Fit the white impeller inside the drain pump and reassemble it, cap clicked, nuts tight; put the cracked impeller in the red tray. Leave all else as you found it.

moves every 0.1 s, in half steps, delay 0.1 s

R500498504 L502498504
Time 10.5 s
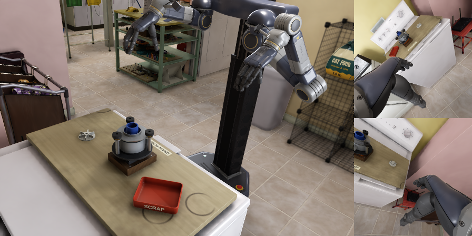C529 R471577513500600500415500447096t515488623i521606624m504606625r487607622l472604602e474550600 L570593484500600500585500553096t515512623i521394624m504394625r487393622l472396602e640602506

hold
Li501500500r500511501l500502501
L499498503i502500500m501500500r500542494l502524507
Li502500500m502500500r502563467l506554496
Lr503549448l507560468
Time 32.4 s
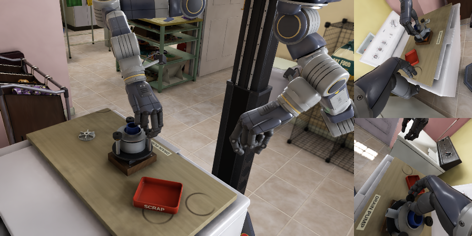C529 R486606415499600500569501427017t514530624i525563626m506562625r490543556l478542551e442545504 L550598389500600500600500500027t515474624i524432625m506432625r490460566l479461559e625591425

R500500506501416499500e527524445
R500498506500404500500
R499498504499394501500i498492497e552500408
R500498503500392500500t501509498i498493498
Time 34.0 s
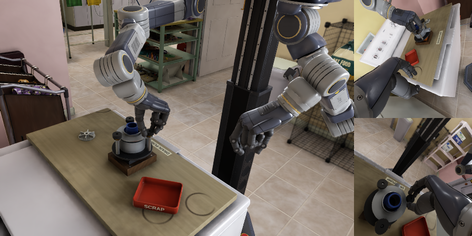C529 R487605415500600501579500562020t514528625i525563626m506563626r490543556l478542551e467545470 L550598389500600500600500500027t515474624i524432625m506432625r490460566l479461559e625591425

R499496504499594501500t500497500i500503500m500504500
R499496504500608500500t500496500i500505500m500504500r500499501l500499501e416514597
R501494504499610499500t501498500r500499502
R501494504499610499500r500498506l501498505e438510599
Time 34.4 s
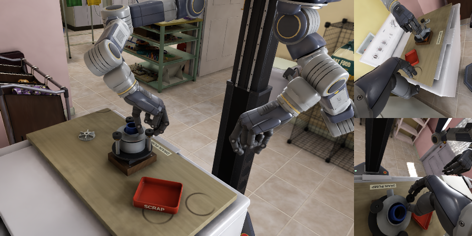C529 R486605415499600501600501490027t513526625i524568626m506568625r490542557l478541552e450547489 L550598389500600500600500500027t515474624i524432625m506432625r490460566l479461559e625591425

R501496504499606499500t502499500i499500500r500499504l501499503
R504496504499594499500l501499505e462468572
R503496503497584500500r500500502l500499504
R500498503499576499500l500499504e485442527
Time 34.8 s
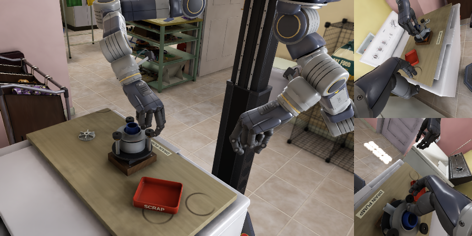C529 R486604415499600501567501426028t515525625i524568626m506568625r490541561l479539557e441542504 L550598389500600500600500500027t515474624i524432625m506432625r490460566l479461559e625591425

R501500501499566499500r500500502l500500502
R501500501500560500500r500500502
R504500504500560500500r500500502e503472492
R504500504499564499500r500500502e500524497
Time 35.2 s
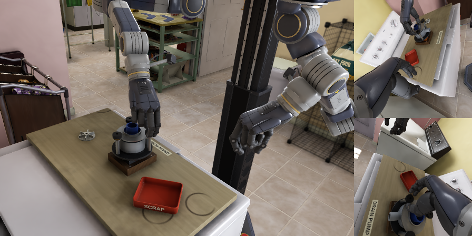C529 R486604415499600501526501403028t515525625i524568626m506568625r490541564l478539559e441531505 L550598389500600500600500500027t515474624i524432625m506432625r490460566l479461559e625591425

R501500501499568499500e504566493
R497500500500572500500
R497500500500584500500
R500502500499596501500
